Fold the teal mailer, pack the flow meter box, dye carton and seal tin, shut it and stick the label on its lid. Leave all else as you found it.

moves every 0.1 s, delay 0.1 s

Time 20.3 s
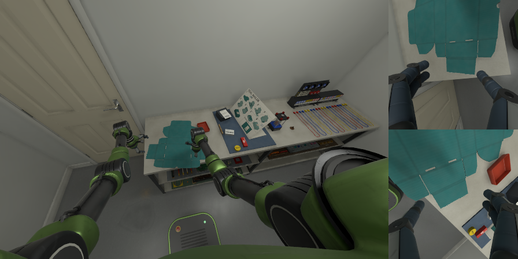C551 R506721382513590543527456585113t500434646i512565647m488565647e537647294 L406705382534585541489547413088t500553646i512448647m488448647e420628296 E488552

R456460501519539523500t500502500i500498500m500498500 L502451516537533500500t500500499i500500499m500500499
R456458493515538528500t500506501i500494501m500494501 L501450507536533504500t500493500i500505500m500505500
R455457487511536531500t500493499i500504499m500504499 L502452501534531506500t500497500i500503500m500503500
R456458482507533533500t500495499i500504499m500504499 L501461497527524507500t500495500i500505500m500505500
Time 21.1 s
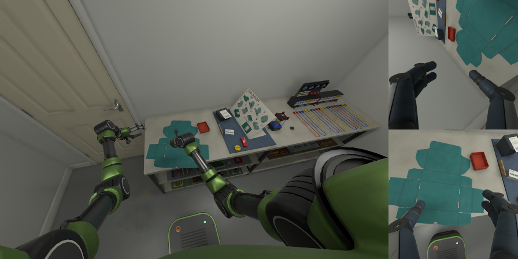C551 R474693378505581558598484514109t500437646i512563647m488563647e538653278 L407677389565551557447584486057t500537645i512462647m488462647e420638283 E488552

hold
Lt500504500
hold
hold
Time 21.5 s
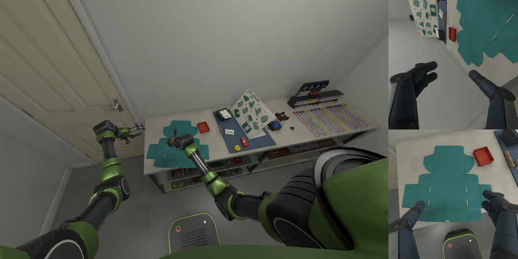C551 R471689376501582557600494507109t500436646i512563647m488563647e539653276 L407676389566550557447584488060t500539645i512462646m488462646e420638282 E488552

hold
hold
R502499499 L502499499
R503499499 L503498498
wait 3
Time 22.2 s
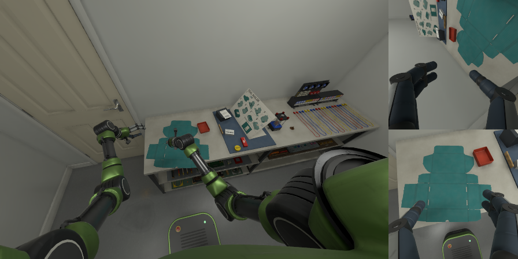C551 R471689376501582557599493508109t500436646i512563647m488563647e539653276 L408676388566550557447584488061t500540645i512462646m488462646e420639282 E488552

L501499499
R501501499 L501501499
R501506499e499506501 L501505499e499505502
R501512499e499513501 L501512499e499512502
R501519499e499521502 L501519499e499519502
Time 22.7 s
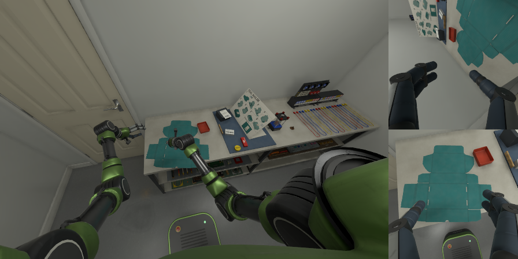C551 R471690376501582558599493508109t500436646i512563647m488563647e539653276 L408677389566550557447584488061t500540645i512462646m488462646e420638282 E488552

R501524499e499524501 L501524499e499523502
R501529499e500525501 L501529499e499524502
R501530499e500525501 L501529499e500524502
R501527499e499525501 L501526499e499524502
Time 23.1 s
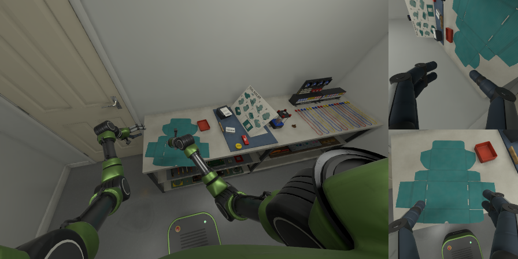C551 R471691376501582558599493508109t500436646i512563647m488563647e539652275 L408678388566550557447584488061t500540645i512462646m488462646e420638282 E488552

R501526499e499525501 L501525499e499524502
R501524499e499525502 L501523499e499524502
R501524499e499525502 L501524499e499524502
R501524499e499525502 L501524499e499524502
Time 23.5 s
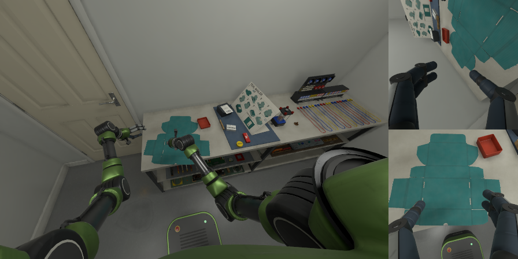C551 R471691376501582558599493508109t500436646i512563647m488563647e539652275 L408678389566550557447584488061t500540645i512462646m488462646e420638282 E488552

R501525500e499525502 L501525499e500524502
R501524500e499525502 L501523499e500524502
R501523499e499525502 L501523499e500524502
R501523499e499525501 L501523499e500524502
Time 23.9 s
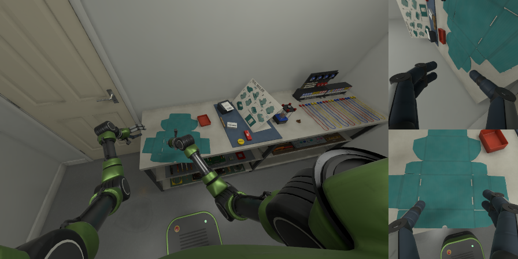C551 R471691376501582558599493508109t500436646i512563647m488563647e539652276 L408678389566550557447584488061t500540645i512462646m488462646e420638282 E488552

R501525499e499525501 L501525499e500524502
R501525499e499525501 L501524499e500524502
R501524499e499525501 L501524499e500524502
R500524499e499525501 L501524499e500524502
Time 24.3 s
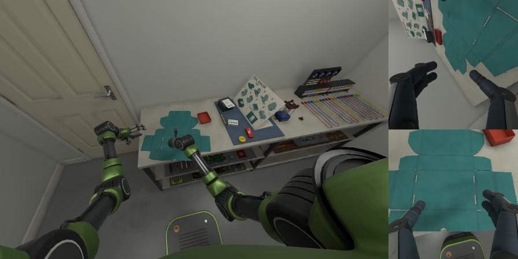C551 R471691376501582558599493508109t500436646i512563647m488563647e539652276 L408678389566550557447584488061t500540645i512462646m488462646e420638282 E488552

R501524499e499525501 L501524499e500524502
R501523499e499525501 L501523499e500524502
R501519499e499525502 L501519499e499524502
R501514499e499521502 L501514499e499520502
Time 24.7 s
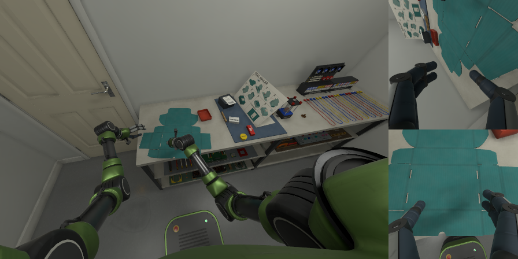C551 R471691376501582558599493508109t500436646i512563647m488563647e539653276 L408678389566550557447584488061t500540645i512462646m488462646e420639282 E488552

R501508499
hold
hold
L501500499
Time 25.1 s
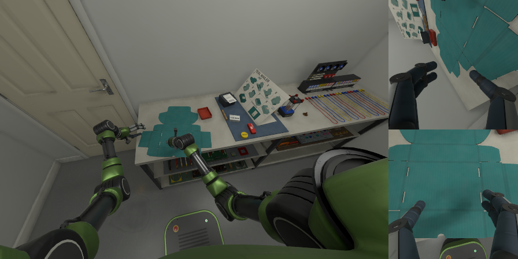C551 R471689376501582558599493508109t500436646i512563647m488563647e539653276 L408676389566550557447584488061t500540645i512462646m488462646e420639282 E488552

hold
hold
R501506502
R502514504
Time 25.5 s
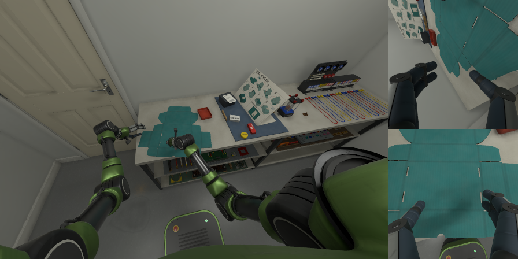C551 R471690376501582558599493508109t500436646i512563647m488563647e539653276 L408676389566550557447584488061t500540645i512462646m488462646e420639282 E488552

R503525507500501501500
R504532508
R503533507
R503528505
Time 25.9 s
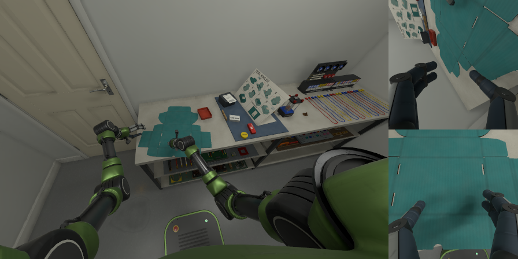C551 R472699379501582557600494507109t500436646i512563647m488563647e539653277 L408676389566550557447584488061t500540645i512462646m488462646e420639282 E488552

R502520500
R503513495500499500500
R507511485499497500500 L501502499
R511511474498494499500 L502505501501500500500
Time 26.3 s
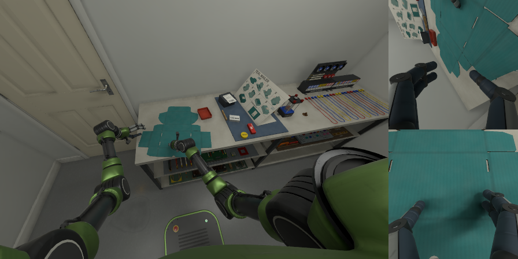C551 R472703380500581559600495507110t500436645i512563647m488563646e539653278 L407676389566550557447584488061t500540645i512462646m488462646e420639283 E488552

R514511464498492499500 L503512502502500500500
R516511458498491499500 L505518502504500500500
R517511455498491499500m500498501 L506524502505500500500
R517510454498490500500 L506527502505500499500
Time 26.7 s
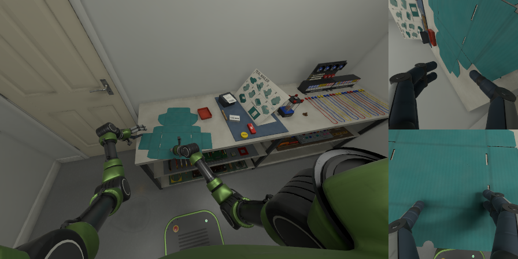C551 R476704369495581559598494517112t500435645i512563647m488565646e544655270 L408681390566548558447584490061t500540645i512462646m488462646e420639282 E488552

R517510455498490499500m500496501 L506528503505500499500
R517510457498490499500t500502501 L505527503504500499500
R514510464498492499500m500495502 L505522502504500500500
R511510472498495499500t500503501m500495502 L504516501
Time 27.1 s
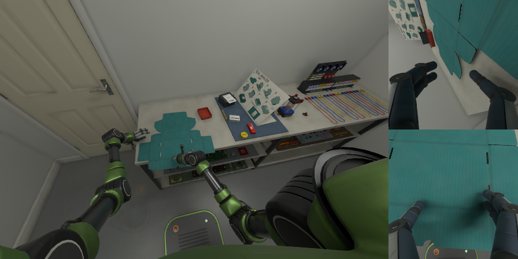C551 R481704355488581558596494528112t500434645i512563647m488565646e552656258 L410691391567543560448586495061t500540645i512462646m488462646e421640282 E488552

R506505485499497500500m500495502 L502509500
Rt500501500m500497500
Rt500499500m500498500
hold
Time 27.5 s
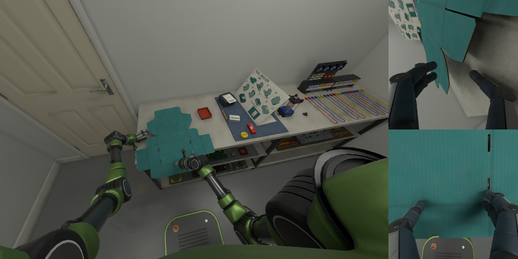C551 R483706350486582556595494532108t500437646i512563647m488562647e556656252 L411694391567543561448585497061t500540645i512462646m488462646e421640281 E488552

L501499499
Rm500499500 L502499499
L508499501500501500500
L515500504501502500500
L527501509501504500500
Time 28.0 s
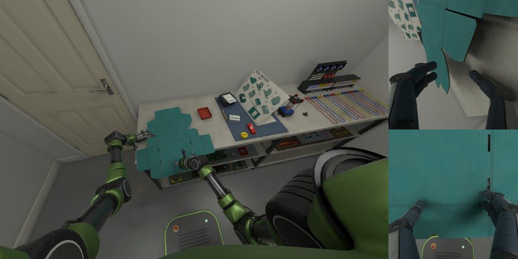C551 R483706350486582556595494532109t500436646i512563647m488562647e556656252 L411694391567543561448585497061t500540645i512462646m488462646e421640281 E488552

Rm500499500 L537501512500506500500
Rt500500499m500500501 L543500515500508500500
R501500499m500500501 L544499516500508500500
R501498499m500501500 L539498515500507500500
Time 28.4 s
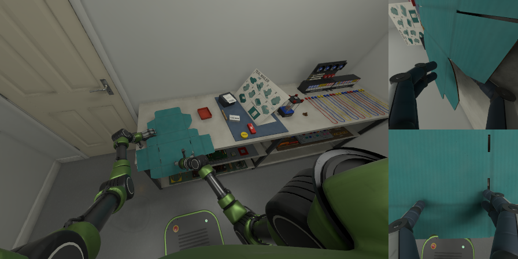C551 R483706350486582556595494532109t500436646i512563647m488562647e556656252 L423695395571542557448586501061t500540645i512462646m488462646e424638285 E488552

R500495500 L532498512500506500500
R498488506505499502500 L520498507
R495482514511499503500 L511499503
R490481526520498506500
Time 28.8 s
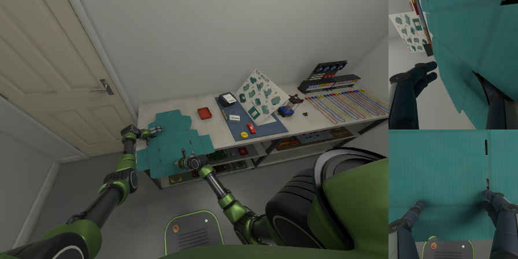C551 R483705350486581557595494532110t500436645i512563647m488563647e556656252 L435695400575542551448586505061t500540645i512462646m488462646e427635290 E488552

R486486534528498508500
R486496537532498509500
R489506534532500509500 L500498498501500500500
R494514524525501506500 L500496496507500497500
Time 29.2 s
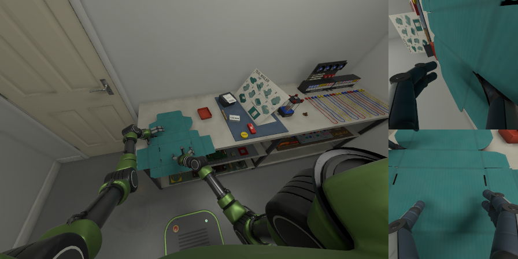C551 R478699362478559577594493533110t500436645i512563647m488563647e555656253 L436695400575542551449586505062t500540645i512462646m488462646e427635291 E488552

R499519513517501504500 L500492493514500493500
R500518505509500502500 L500486486524501490500
R501517500505500501500t500500501 L500479480531503489500
R501515499t500501501 L502475473533506492500
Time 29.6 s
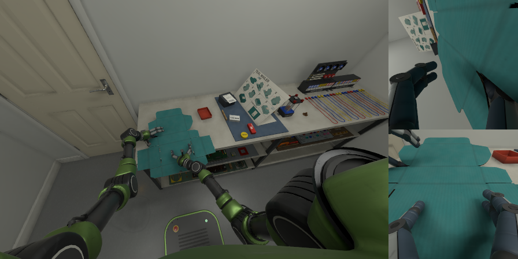C551 R476703368475537589595492530111t500435645i512563647m488563647e553656255 L436692399578529556454587518063t500542645i512462646m488462646e427639285 E488552

L503475468532509497500t500496500
R501512500 L506478464528511503500
L508482461525512508500t500495500
L510488458521511512500t500495500
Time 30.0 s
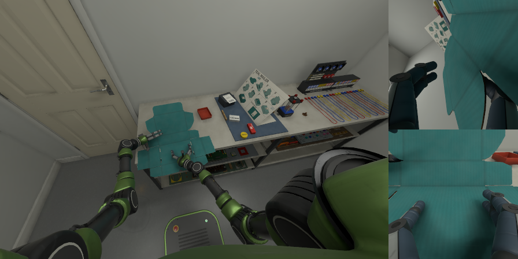C551 R475704369474534590595492530110t500436645i512563647m488564646e553656257 L437683389584503554462575554064t500543645i512462646m488462646e428647272 E488552

Rm500499501 L511494457519510514500t500494500
R502512500498501498500m500498501 L512501457517510517500
L512507458516510518500t500495500
L511512460515509519500
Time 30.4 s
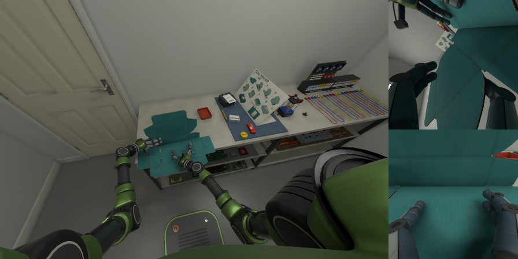C551 R475704370474534590595492530110t500436645i512563647m488564647e553656258 L440680374590507543460552575062t500540646i512462646m488462646e433652260 E488552

L510514464513508519500
Rt500501501 L508514471509507517500
L506511479505505514500t500498500
Rm500498500 L504508489
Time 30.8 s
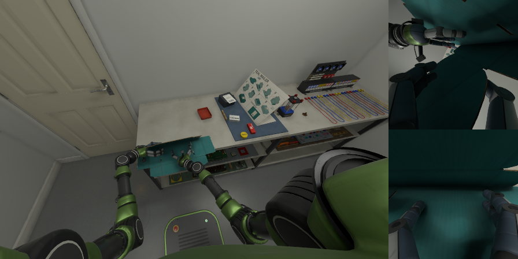C551 R476704370474534591595492530110t500436645i512563647m488563647e553656258 L444685361591522536458529586060t500539646i512462646m488462646e438655248 E488552

L501502499499501502500
R501512500 L497495513496498493500
L493489527492494484500t500498499
L489486543486490476500t500499499
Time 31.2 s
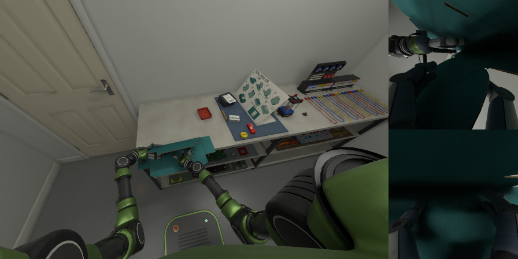C551 R476704370474534590595493530111t500435646i512563647m488563646e553656258 L445686359590526535459526587060t500539646i512462646m488462646e438655247 E488552

R501512500496501498500 L486486555481488473500t500501500
R500511500492501497500 L484493561476486474500
R500510501487500495500t500502500m500497501 L482502560473485479500t500502500
R500509502481500493500 L477512549468487488500
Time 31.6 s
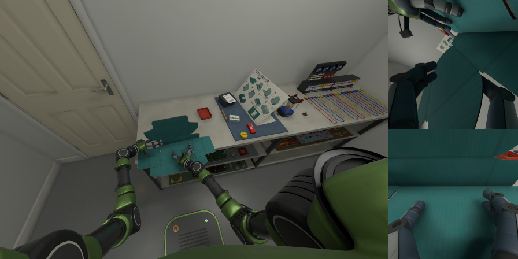C551 R475704370474536590595493530111t500435646i512563647m488564646e553656258 L440681376590506544461556573060t500538645i512462646m488462646e432651262 E488552

R500509503476500492500 L471517535464490496500
R501509503475501492500 L467519518460492506500
R502509502477501492500m500495502 L466520505458493513500
R502510501483501494500 L473520496457492518500
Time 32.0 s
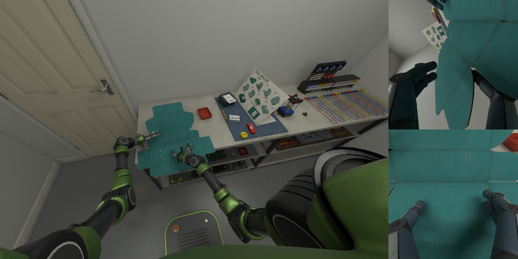C551 R475704371477558578594494532110t500437645i512563647m488565646e550656261 L431686390584518551459583538061t500540645i512462646m488462646e425644278 E488552

R502511500489500496500m500495502 L481518493459491520500
Rm500494502 L489514493467492518500
Rt500500501 L493509495476494514500
L497506497486497508500
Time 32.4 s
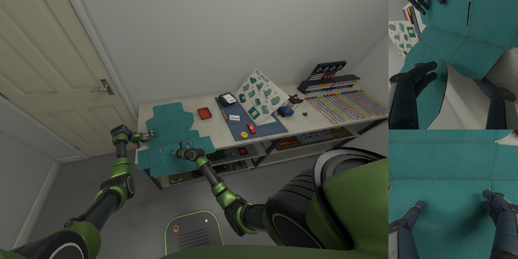C551 R475704371480569569594494533110t500436645i512563647m488564646e548656265 L422694388571558541440580491061t500540645i512462646m488462646e424638287 E488552

Rt500501501m500494502 L499502499494499504500
R502512498 L501501499
hold
hold
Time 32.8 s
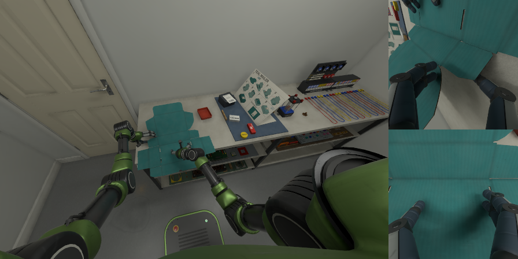C551 R475703371480569569594494533111t500436646i512563647m488564647e548656265 L421695387565567535435573480061t500540645i512462646m488461646e425636290 E488552

Rm500494502
hold
L500501501
R502512498 L500502501
Rt500502500m500493501
L500501501
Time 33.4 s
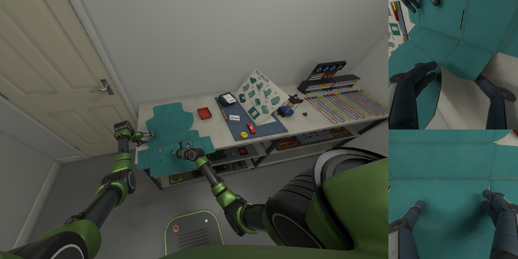C551 R475703371480569569594494533111t500436646i512563647m488564647e548656265 L421696387565567535435574480061t500540645i512462646m488461646e425635290 E488552

hold
hold
hold
L504496495
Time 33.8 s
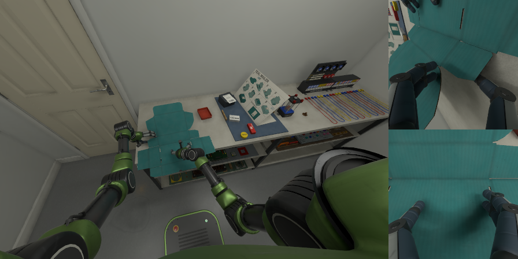C551 R475704371480569570594494533111t500435645i512563647m488564646e548656265 L421696387565567535435574480061t500540645i512462646m488461646e425635290 E488552

L508491489500501500500
Rt500503501 L515485478
L520480472
Rm500492502 L529479471
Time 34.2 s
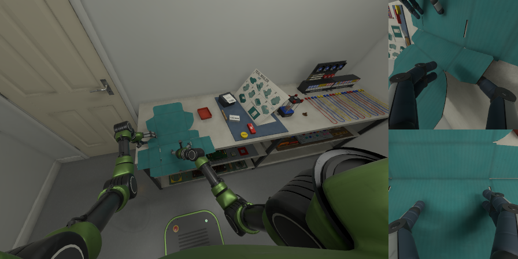C551 R475704371480569569594494533111t500435645i512563647m488564646e548656265 L424692382565567535435573481061t500540645i512462646m488461646e427639286 E488552

L536481476
L543489486
Rt500503502 L547498496t500500501
L546509507
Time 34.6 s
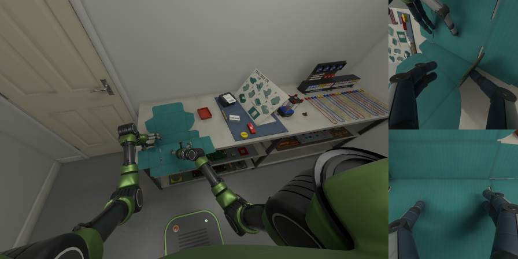C551 R475704371480569570594494533111t500435645i512563647m488564646e548656265 L437686375565567535435573481062t500540645i512462646m488461646e433646276 E488552

L542516515
L532520519t500499500
Rm500491503 L522519519
L510510511t500499500
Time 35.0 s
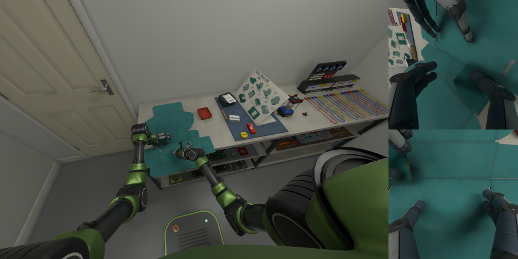C551 R475703371480569569594494533111t500435646i512563647m488563646e548656265 L451692380566567534435573481062t500541646i512462646m488461646e438645278 E488552

Rt500502500m500494502 L499499501t500499500
R502512498497500498500t500504501i500497501m500495501 L485487489
R501512499495500498500t500507501i500494501m500493501 L472478482
R501512500490500496500 L459476480499500498500
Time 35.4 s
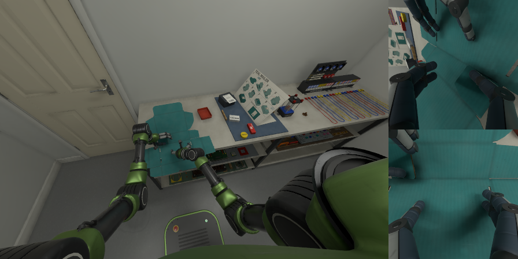C551 R475703371480569569594494533110t500435646i512562647m488563647e548656265 L451692380566567534435574481061t500540646i512462646m488461646e438645279 E488552

R501511501484500495500m500493501 L453480481499499496500
R501511502479500493500t500505501i500501500m500494501 L463488472498496492500
R502511502476500492500t500503501m500495502 L481495459497493488500t500501500
R502512503475500492500i500503500m500495502 L506503446496488488500
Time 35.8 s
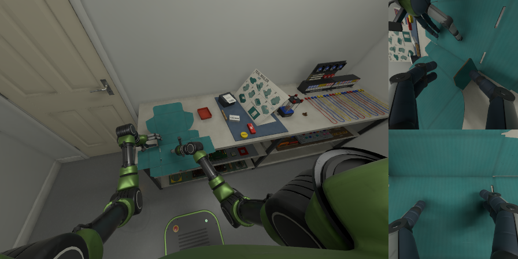C551 R475704372483582555594496535108t500437646i512558648m488565646e545655271 L436684371569563536440577478061t500540646i512462646m488461646e433646275 E488552

R502512503475500492500t500501500i500503499m500496501 L525509438497483490500
R502512502476500492500 L538513435497480494500
R503512502478500493500 L542515434498478497500
R503512500483500494500t500500501i500501500m500497502 L541515434498477500500
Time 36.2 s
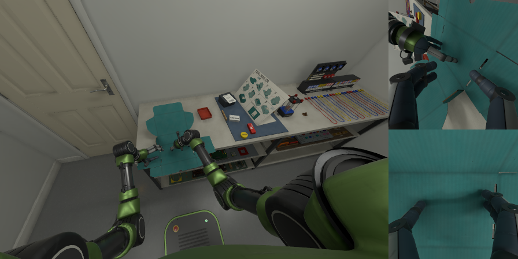C551 R474704373491595530593498536109t500437645i512561647m488565645e537651286 L444687349566557548455582464062t500540646i512462646m488461646e439654252 E488552

R503511499489500496500i500501500 L537517434498477501500
L529525441496480502500
Rt500501500m500498501 L521535452494484501500
L512538470494489500500
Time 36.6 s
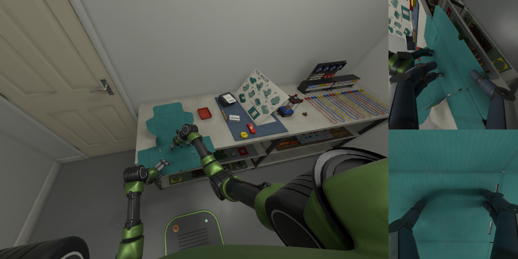C551 R474704374495598518593498536110t500436646i512562647m488564646e533647294 L456695327550561562466580450062t500540646i512462646m488461646e447655220 E488552

L507534485494495500500
L503522495
L501510500498500500500
L500503500
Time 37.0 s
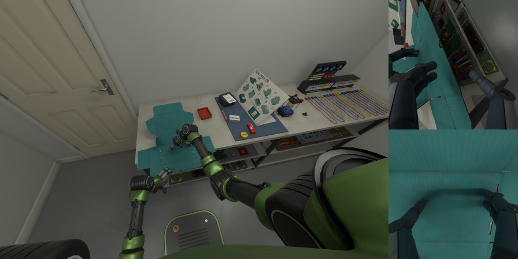C551 R474704374495598518593498536110t500436645i512562647m488565646e534647294 L459705321546564562469576443062t500540646i512462646m488461646e446653211 E488552

hold
L501500500
L501500502
L501499508
L501498516
L502494525
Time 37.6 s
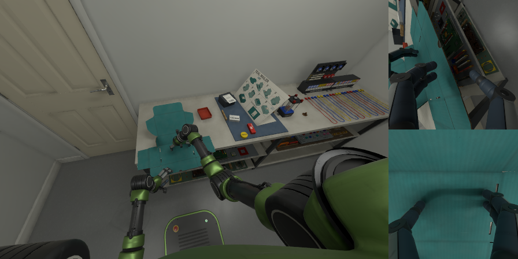C551 R474704374495598518593498536110t500436645i512562647m488565646e533647294 L459706322546564561470576443062t500540646i512462646m488461646e446653212 E488552

L502488531
L500480528500498501500
L499472522500496501500
L497467520500495502500
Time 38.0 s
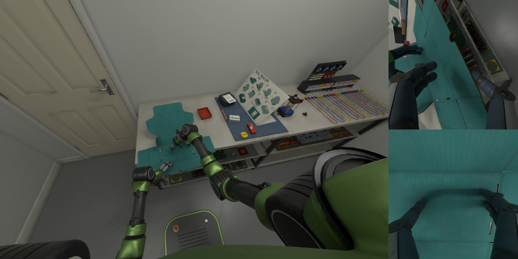C551 R474704374495598518593498536110t500436645i512562647m488565646e533647294 L459702331545565561470576442063t500541646i512462646m488461646e445655221 E488552

L496466522500495502500t500496500
L495470527500495502500
L493477532500495502500t500493499
L492484536500496502500
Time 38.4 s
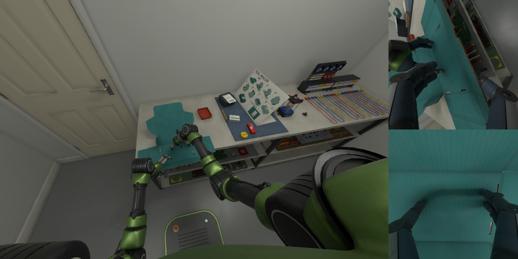C551 R474704374495598518594498535110t500436645i512562647m488565646e534647294 L458692337540566563472575440066t500545646i512462646m488461646e445656229 E488552

L491492539t500491499
L491500537t500491500
L492504532t500491500
L496503519t500490500
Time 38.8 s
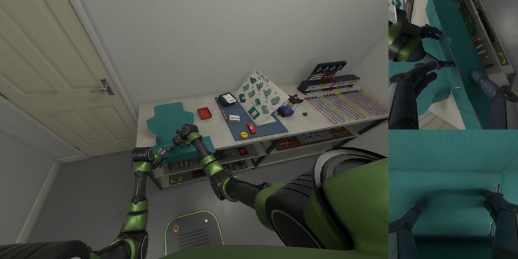C551 R474704374495598519594498535111t500436645i512562647m488566645e534647294 L454688350537567564473574438065t500543645i512462646m488461646e444656241 E488552

L500500503
L505498482
L508498465501502500500t500497500
L506505455501505500500t500500501
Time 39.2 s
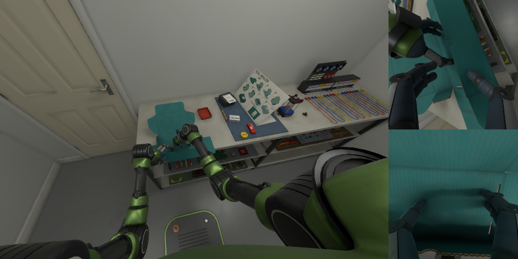C551 R474704374495598518594498535111t500436645i512562647m488566645e534647293 L453688352536567565473574438056t500535645i512462646m488461646e444656243 E488552

L499512453502511500500t500502501
L486515460504520501500t500504500
L474514467505530503500t500505500
L465511475506538506500
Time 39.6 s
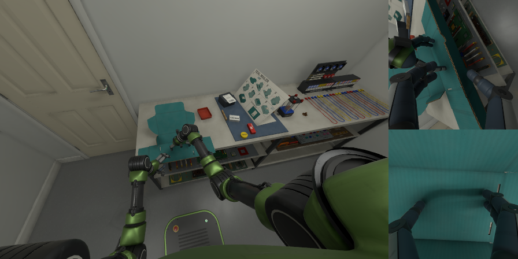C551 R474704374495598519594498535111t500436645i512562647m488566645e533647294 L453691337544566561465575444057t500536646i512462646m488461646e445656229 E488552

L462508480506540508500
L467506485505535507500
L476503489504526505500
L487502493502515503500
